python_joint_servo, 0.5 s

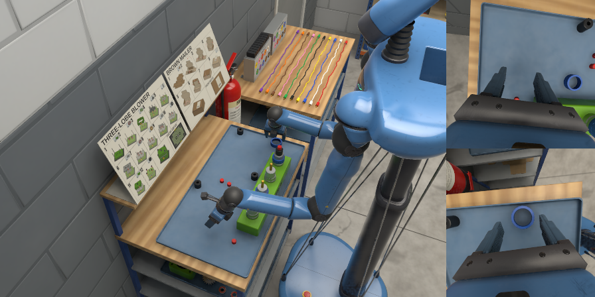R joints 0 2 93 -20 -92 -96, 456 -288 70, 4 -34 -94, -100 -10 0, 76. L joints 20 1 103 10 -81 156, 513 329 127, 42 -4 -91, -8 -100 0, 58. Torso joints 809. Base. Camera 41 1214 1557, 30 -63 -71, -91 -41 -2
right.servo_j([-0.009, 0.030, 1.622, -0.344, -1.613, -1.682])
right.gripper.move(0.076)
left.servo_j([0.345, 0.014, 1.795, 0.183, -1.410, 2.721])
left.gripper.move(0.058)
torso.move(0.809)
base.move(0.000, 0.000, 0.000)

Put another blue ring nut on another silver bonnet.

right.servo_j([0.022, 0.033, 1.591, -0.349, -1.589, -1.674])
